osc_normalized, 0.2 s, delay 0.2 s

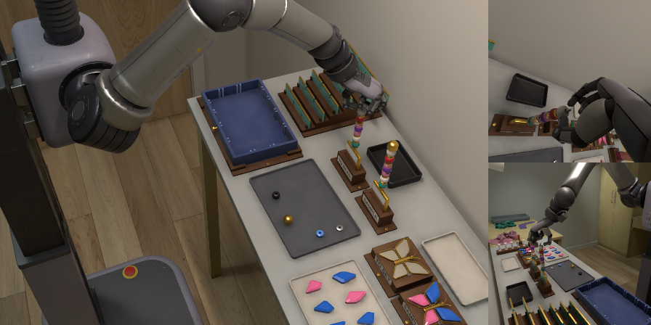R 585 -169 199, 0 0 -100, 82 -57 0, 11, tips 14 22 90, 15 54 91, 5 38 53, -8 36 47. Base. Camera -2 -937 1088, 26 61 -75, 92 -39 0

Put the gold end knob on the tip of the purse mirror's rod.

[-0.179, -0.069, 0.037, 0.000, 0.003, 0.014, 0.59, 0.000, 0.000, 0.000, 0.000, 0.000, 0.000, 0.000, -0.006, 0.017, 0.000, -0.001, 0.015, 0.000, 0.000, 0.000]
